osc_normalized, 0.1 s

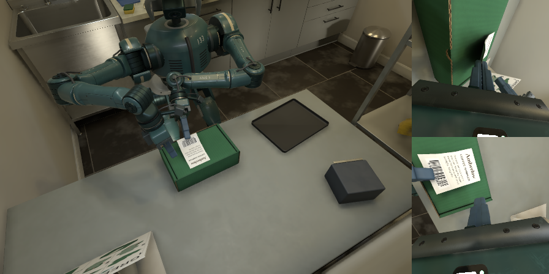R 524 -242 957, 26 20 -95, 97 -5 25, 0. L 444 -163 914, 83 -20 -52, 53 1 85, 0. Base. Camera 973 -321 1542, -59 26 -76, 45 89 -5

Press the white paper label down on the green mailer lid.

[-0.001, 0.130, -0.059, 0.000, 0.000, 0.000, 1.00, -0.012, 0.008, -0.001, 0.000, 0.002, -0.007, 0.97, 0.000, 0.000, 0.000]
